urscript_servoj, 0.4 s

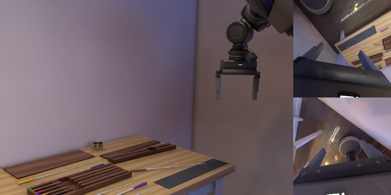R joints 133 -17 -131 75 -45 53 -172, 531 61 212, 0 0 -100, 0 -100 0, 110. L joints -4 138 4 110 -69 44 122, 373 512 288, 0 0 -100, 0 100 0, 110. Torso joints 668. Camera -728 793 462, 99 2 -17, 2 -100 1
servoj([2.3239, -0.2882, -2.2837, 1.3042, -0.7815, 0.9229, -3.0045]) # right
rq_move(0) # right
servoj([-0.0626, 2.4021, 0.0766, 1.9218, -1.1986, 0.7597, 2.1330]) # left
rq_move(0) # left
set_torso([0.668])

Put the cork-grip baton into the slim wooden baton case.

servoj([2.3245, -0.2905, -2.2859, 1.2989, -0.7812, 0.9276, -3.0066]) # right
servoj([-0.0642, 2.4040, 0.0766, 1.9181, -1.1986, 0.7624, 2.1308]) # left
set_torso([0.658])
